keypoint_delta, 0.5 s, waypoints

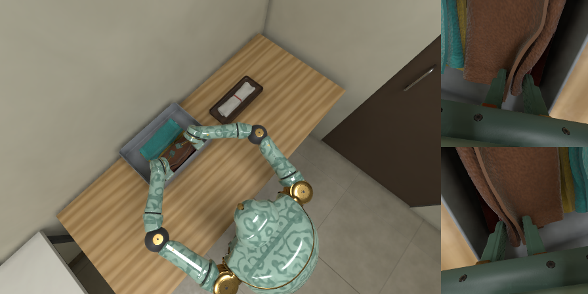R -175 1127 416, -16 98 13, -68 -21 71, 26. L -315 1125 263, -14 98 15, 72 20 -67, 25. Base. Camera 1180, -2 94 33, 100 2 0

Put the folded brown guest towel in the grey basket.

R493490507532500470509507494 L491489509535500466509509490
